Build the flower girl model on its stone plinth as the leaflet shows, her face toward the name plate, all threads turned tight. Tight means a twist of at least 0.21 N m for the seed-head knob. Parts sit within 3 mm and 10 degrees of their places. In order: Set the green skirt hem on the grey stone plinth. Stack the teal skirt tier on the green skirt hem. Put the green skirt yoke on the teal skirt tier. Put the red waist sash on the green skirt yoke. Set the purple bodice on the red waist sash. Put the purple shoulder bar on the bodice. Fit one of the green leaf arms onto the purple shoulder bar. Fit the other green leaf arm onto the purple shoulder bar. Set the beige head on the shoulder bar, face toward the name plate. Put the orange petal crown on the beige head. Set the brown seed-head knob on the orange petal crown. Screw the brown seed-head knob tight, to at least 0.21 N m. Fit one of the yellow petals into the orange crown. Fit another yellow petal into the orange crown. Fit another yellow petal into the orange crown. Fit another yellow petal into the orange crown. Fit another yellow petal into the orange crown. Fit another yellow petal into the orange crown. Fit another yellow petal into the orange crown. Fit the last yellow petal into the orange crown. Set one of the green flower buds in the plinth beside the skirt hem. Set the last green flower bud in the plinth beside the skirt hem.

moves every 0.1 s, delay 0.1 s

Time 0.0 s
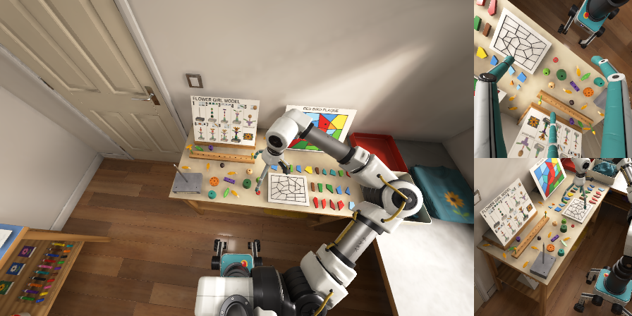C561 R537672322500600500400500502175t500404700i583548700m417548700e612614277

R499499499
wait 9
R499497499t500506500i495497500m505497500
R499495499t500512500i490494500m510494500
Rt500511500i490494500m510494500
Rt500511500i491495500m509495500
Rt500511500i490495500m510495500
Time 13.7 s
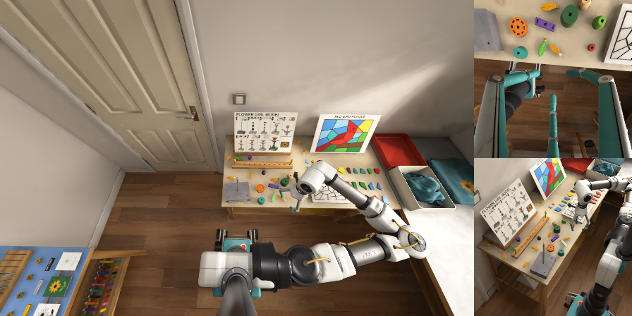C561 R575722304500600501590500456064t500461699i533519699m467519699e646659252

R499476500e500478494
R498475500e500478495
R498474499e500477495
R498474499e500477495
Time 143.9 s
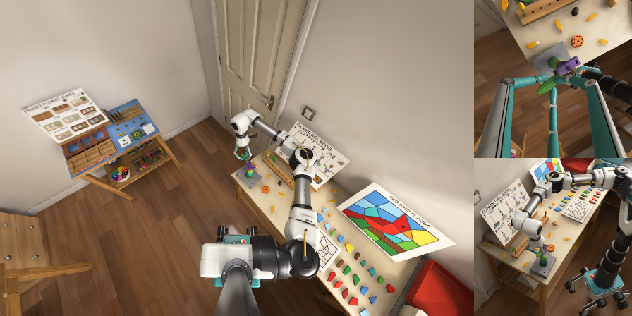C561 R517729375514598483471488405017t500482699i506504697m484510699e576658332

hold
R499500499
hold
hold
hold
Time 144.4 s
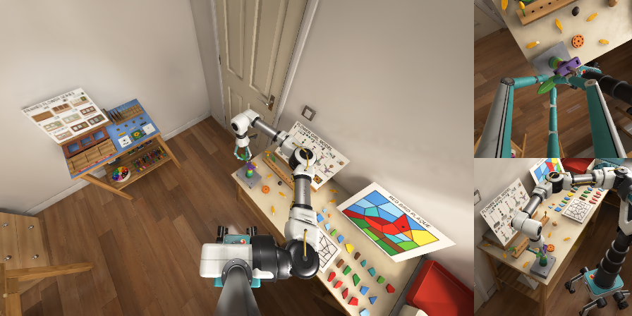C561 R517730375514598483471488405017t500482699i506504697m484510699e576658332

hold
R498500499
hold
hold
hold
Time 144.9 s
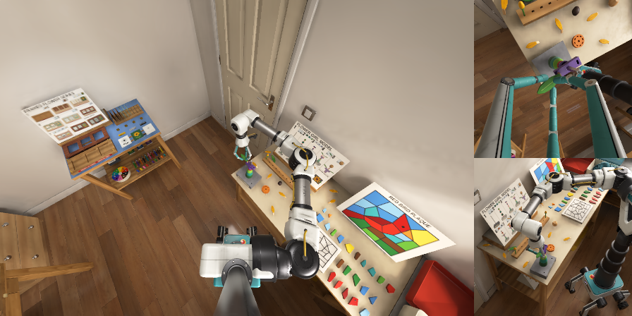C561 R517730375514598483471488405017t500482699i506504697m484510699e576659332

R499497499
R499494499
R498491500
R496490501
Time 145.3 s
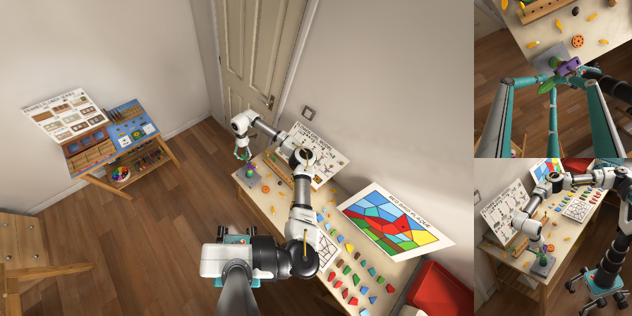C561 R517729375514598483471488405017t500482699i506504697m484510699e576658332

R495491502
R495493503
R496496503501500500500
hold
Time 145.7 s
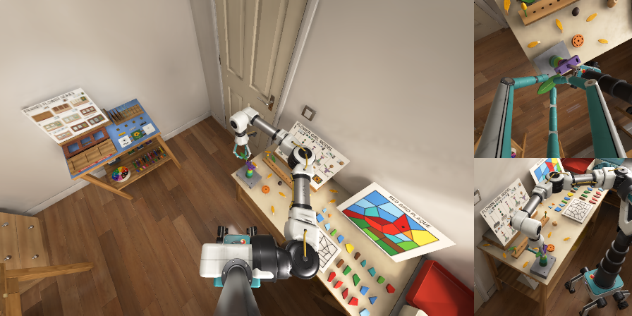C561 R515727377514598483471488405017t500482699i506504697m484510699e574657332

R498499500
hold
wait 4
R499492498
R498486496
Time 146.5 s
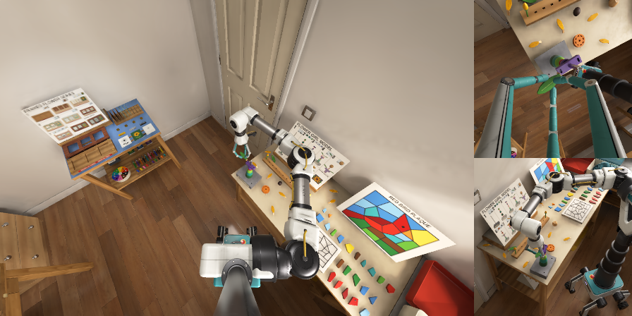C561 R515727377514598484471489405017t500482699i506504697m484510699e574657332

R496483485e505489499
R494485472e511484497
R494493459e518488495
R496502451499501500500e522500494
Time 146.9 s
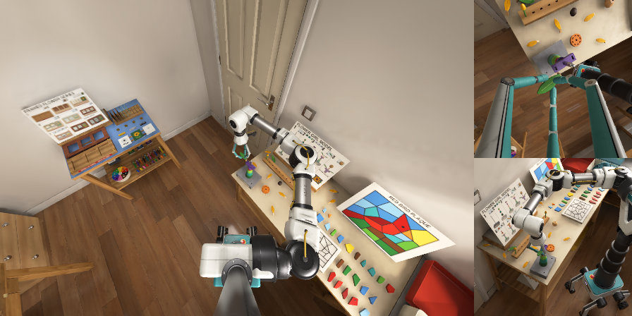C561 R514722373514598484471489405017t500482699i506504697m484510699e576653332

R500511449497503500500e524509493
R504515450496506500500
R509519452494509500500
R512523454493511499500
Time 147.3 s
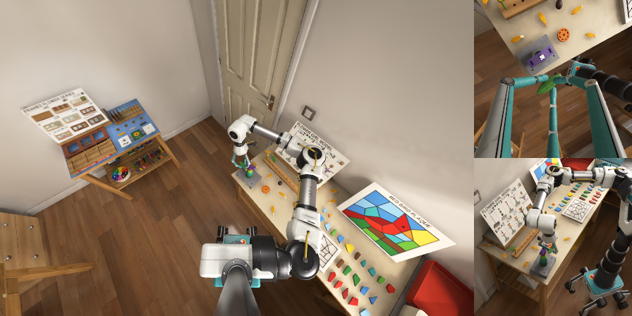C561 R514725356514597482468488406017t500482699i506504697m484510699e584654329

R516526457492512499500
R519527460492513498500
R523529463491513498500
R526530465491512498500
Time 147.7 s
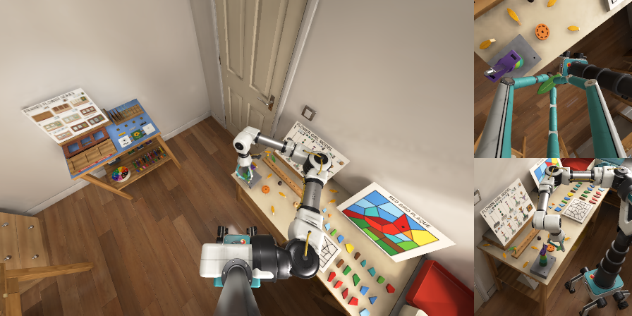C561 R519734340512595473455481413017t500482699i506504697m484510699e593661326

R528531469492512498500
R530533472492511497500
R532534475492511497500
R533535478492511496500
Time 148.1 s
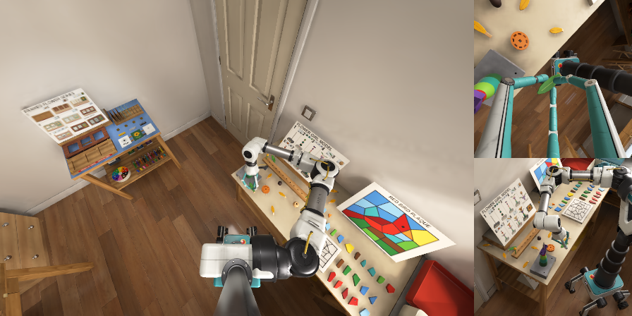C561 R529745328509592462442474423017t500482699i506504697m484510699e603668320

R534536481492511496500
R534538483492511496500
R533539487493511496500
R532541489493511495500
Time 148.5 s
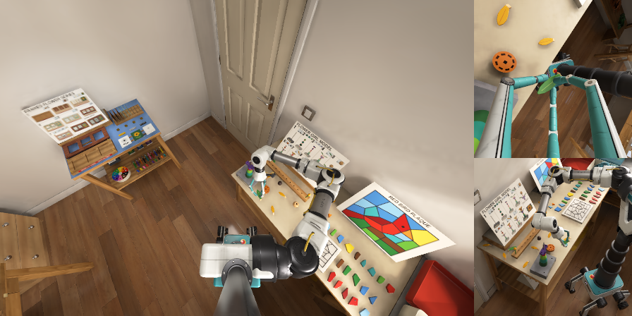C561 R541758320507587451431469435017t500482699i506504697m484510699e611675312

R530543492492511495500
R526545494492511494500
R519542497493510495500
R511536498495508495500
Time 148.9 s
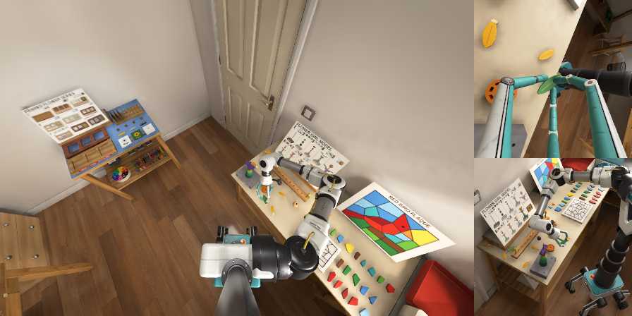C561 R552773317505581442421468448017t500482699i506504697m484510699e614682308

R504526499
R501517499499502498500m506491498
R500508499
hold
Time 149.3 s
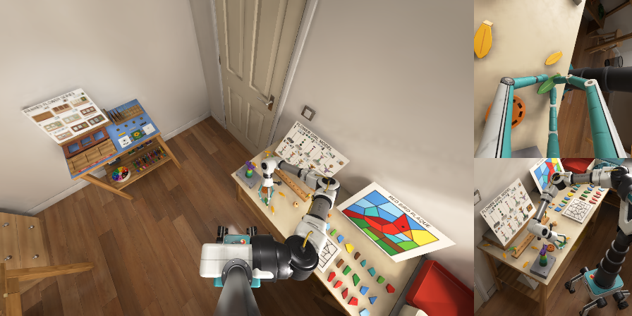C561 R555784316504578437416468456017t500482699i506504697m484510699e611688307

hold
Rt500505499i502501500m506493497
Rt500504499i503501501m505494498
Rt500503499i502501500m504496498
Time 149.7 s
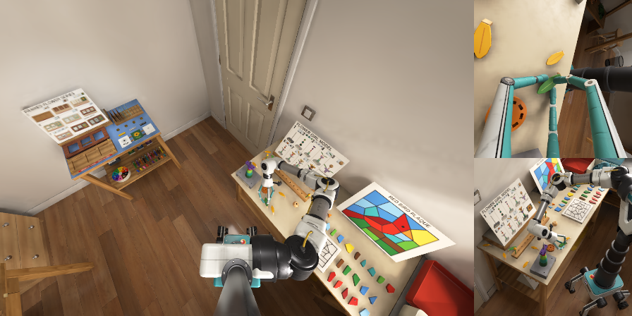C561 R555785316504578437416469456017t500482699i506504697m483510700e611689308

Rt500501500i499500500m501499500
Rt500500499m499500500
Rt500499500i499500500
Rt500498500i501501500m498500500
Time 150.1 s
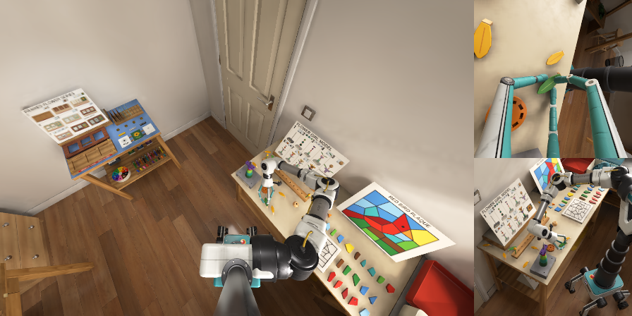C561 R555785316504578437416469456019t500481699i507505697m482511700e611688308

Rt500498500i502501500m498501500
Rt500495500i508504501m495503500
Rt500494500i513507502
Rt500496501i512506502
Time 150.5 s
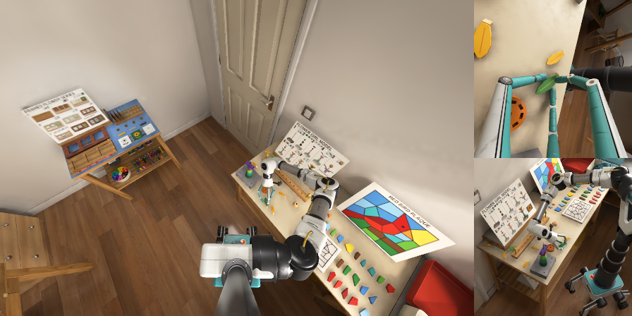C561 R555785316504578437416469456026t500477699i510506697m479512700e611688307

Rt500499500i507504501
Ri503502501
hold
R499498499
R499492499i501500500
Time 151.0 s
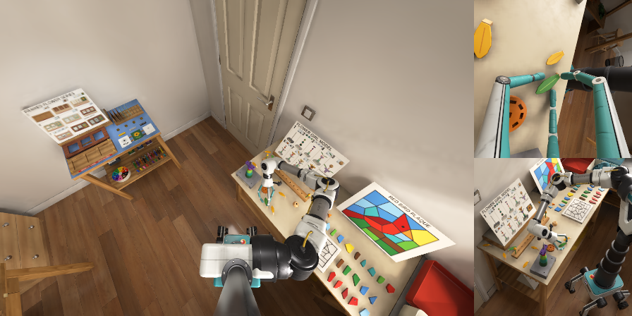C561 R555785316504578437416469456040t500474699i522513700m476513700e611688308

R499484500
R502478503501499500500
R505477506502499500500
R508481508503498500500
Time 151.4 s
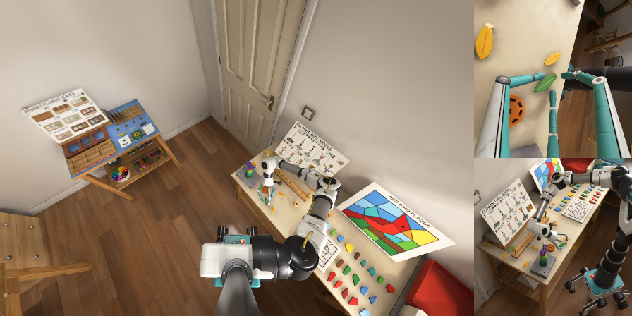C561 R555781317504578438416469456041t500474699i523513700m476513700e612686307

R507487508
R505493506502499500500
R503498503e502495500
R501500501
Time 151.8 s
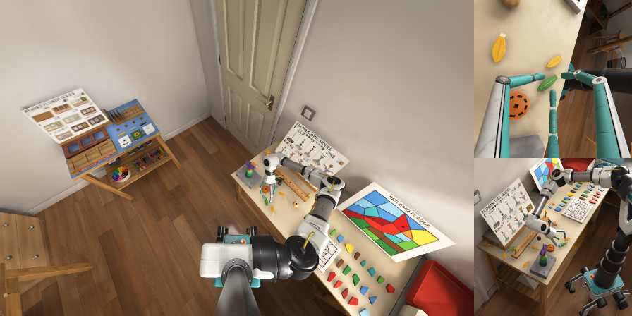C561 R558776320505580440417470453041t500474699i523513700m476513700e614683307

hold
hold
hold
hold
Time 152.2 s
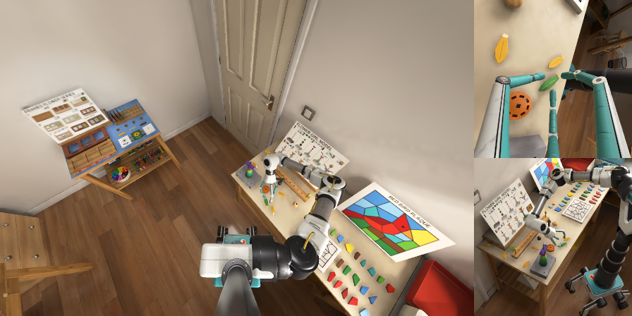C561 R558776320505580441417470453041t500474699i523513700m476513700e614682307

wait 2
R496503496
R494507492
R491513489
R490516489
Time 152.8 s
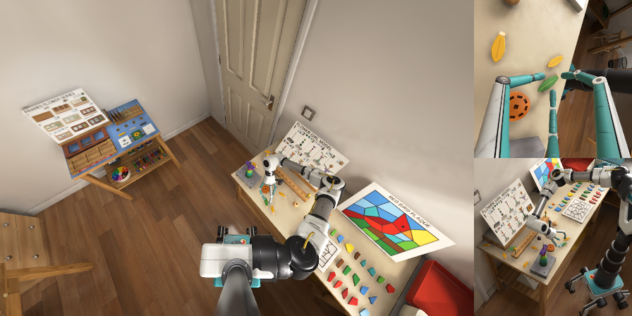C561 R557778319505580441417470453041t500474699i523513700m476513700e614683307

R492518491501501501500
R495516494
R498511497
R499507498500500500500
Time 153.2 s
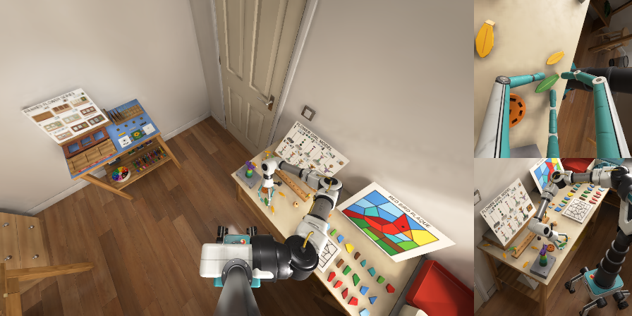C561 R555784316504581441417470454041t500474699i523513700m476513700e613686307

R499503499
R499501499
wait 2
Rt500504501i495498500m505497500
hold
